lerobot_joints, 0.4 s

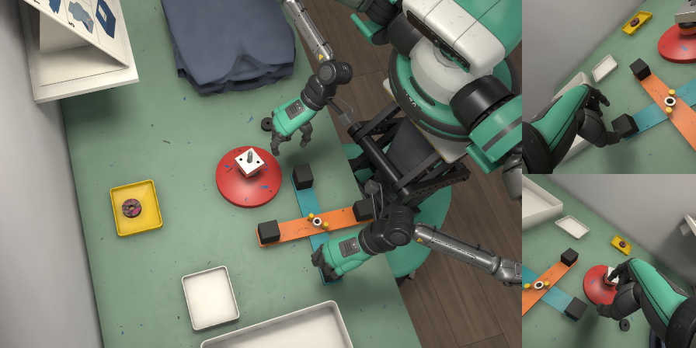R joints 123 46 -99 134 69 -83 104, 435 -66 169, 1 14 -99, 98 -20 -2, 33, tips 15 14 124, 15 80 126, 6 43 74, -10 40 66, -21 39 59. L joints 80 72 -68 127 64 -66 39, 489 198 108, 0 0 -100, -95 31 0, 36, tips 15 -12 124, 15 -82 125, 6 -43 75, -10 -40 66, -21 -39 59. Torso joints 191. Camera 879 400 1369, -26 -33 -91, -84 54 5
{"right_j1.pos": 123.3, "right_j2.pos": 46.2, "right_j3.pos": -99.3, "right_j4.pos": 133.6, "right_j5.pos": 69.0, "right_j6.pos": -83.2, "right_j7.pos": 103.6, "right_grip.pos": 35, "right_thumb_x.pos": 15.0, "right_thumb_y.pos": 13.7, "right_thumb_z.pos": 124.4, "right_index_x.pos": 15.2, "right_index_y.pos": 80.3, "right_index_z.pos": 125.8, "right_middle_x.pos": 6.0, "right_middle_y.pos": 43.5, "right_middle_z.pos": 73.7, "right_ring_x.pos": -9.7, "right_ring_y.pos": 40.0, "right_ring_z.pos": 65.7, "right_little_x.pos": -21.5, "right_little_y.pos": 39.0, "right_little_z.pos": 59.3, "left_j1.pos": 80.2, "left_j2.pos": 71.7, "left_j3.pos": -67.8, "left_j4.pos": 126.8, "left_j5.pos": 63.9, "left_j6.pos": -66.2, "left_j7.pos": 39.2, "left_grip.pos": 38, "left_thumb_x.pos": 15.0, "left_thumb_y.pos": -11.5, "left_thumb_z.pos": 124.0, "left_index_x.pos": 15.0, "left_index_y.pos": -82.3, "left_index_z.pos": 125.3, "left_middle_x.pos": 6.4, "left_middle_y.pos": -43.3, "left_middle_z.pos": 74.7, "left_ring_x.pos": -10.1, "left_ring_y.pos": -39.9, "left_ring_z.pos": 66.5, "left_little_x.pos": -21.4, "left_little_y.pos": -39.2, "left_little_z.pos": 59.4, "t1.pos": 190.6}

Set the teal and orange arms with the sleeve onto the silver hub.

{"right_j1.pos": 119.4, "right_j2.pos": 29.5, "right_j3.pos": -105.3, "right_j4.pos": 131.3, "right_j5.pos": 65.0, "right_j6.pos": -92.4, "right_j7.pos": 120.3, "right_grip.pos": 38, "right_thumb_x.pos": 15.0, "right_thumb_y.pos": 11.0, "right_thumb_z.pos": 124.3, "right_index_x.pos": 15.2, "right_index_y.pos": 82.4, "right_index_z.pos": 125.7, "right_middle_x.pos": 6.3, "right_middle_y.pos": 44.0, "right_middle_z.pos": 74.1, "right_ring_x.pos": -9.7, "right_ring_y.pos": 40.1, "right_ring_z.pos": 66.4, "right_little_x.pos": -21.3, "right_little_y.pos": 39.1, "right_little_z.pos": 60.0, "left_j1.pos": 78.8, "left_j2.pos": 74.4, "left_j3.pos": -68.1, "left_j4.pos": 128.7, "left_j5.pos": 62.9, "left_j6.pos": -63.9, "left_j7.pos": 39.5, "left_grip.pos": 38, "left_thumb_x.pos": 15.1, "left_thumb_y.pos": -11.4, "left_thumb_z.pos": 124.0, "left_index_x.pos": 14.9, "left_index_y.pos": -82.5, "left_index_z.pos": 125.3, "left_middle_x.pos": 6.4, "left_middle_y.pos": -43.3, "left_middle_z.pos": 74.1, "left_ring_x.pos": -10.2, "left_ring_y.pos": -39.9, "left_ring_z.pos": 66.7, "left_little_x.pos": -21.1, "left_little_y.pos": -39.2, "left_little_z.pos": 59.6, "t1.pos": 189.2}
